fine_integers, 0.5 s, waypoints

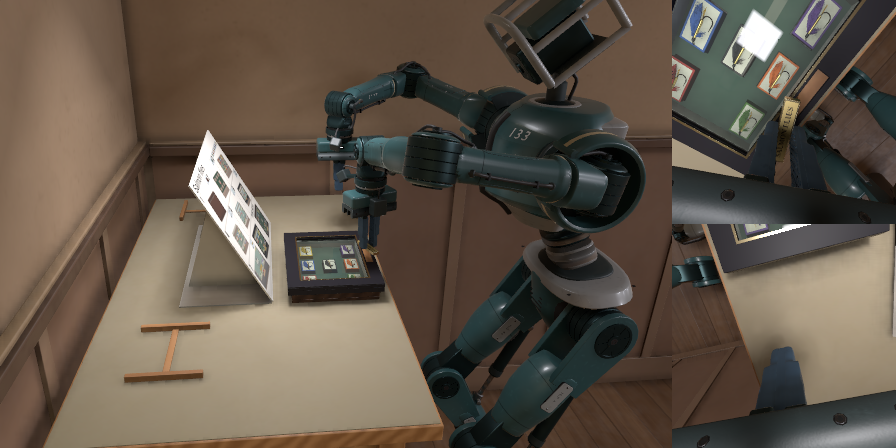R 430 -291 133, 0 0 -100, 100 -1 0, 0. L 396 -32 91, 0 0 -100, -93 -37 0, 14. Base. Camera 619 1137 648, -12 -91 -40, -99 12 2
42994,-29087,13261,22286,22133,-42,0,39580,-3199,9149,-25929,17682,66,1382,0,0,0

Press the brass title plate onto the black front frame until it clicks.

42994,-29076,13267,22287,22133,-37,52,39102,-6269,7066,-22162,22169,-16,6,4,-18,2
